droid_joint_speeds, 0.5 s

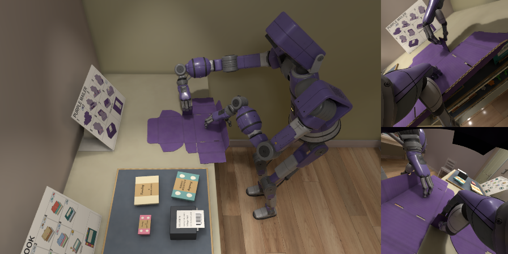R joints 82 31 -48 38 100 -91 -87, 554 -227 900, -13 14 -98, 4 99 13, 12, tips 16 36 122, 21 62 124, 4 63 125, -12 65 122. L joints 51 5 -65 105 1 -93 55, 397 -107 852, -4 0 -100, -97 22 4, 96, tips 15 22 118, 21 -116 118, 3 -114 118, -13 -116 116. Torso joints 467. Base. Camera 717 965 2048, -10 -67 -74, -99 13 1

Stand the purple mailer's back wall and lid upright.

[0.00, 0.00, 0.00, 0.00, 0.00, 0.00, 0.00, 0.79, 0.000, 0.000, 0.000, 0.000, 0.000, 0.000, 0.000, -0.002, 0.001, 0.000, 0.000, 0.000, 0.00, 0.00, 0.00, 0.00, 0.00, 0.00, 0.00, 0.00, 0.000, 0.000, 0.000, 0.000, 0.000, 0.000, 0.002, -0.004, 0.002, 0.000, 0.000, 0.000, 0.000, 0.000, 0.000, 0.000]
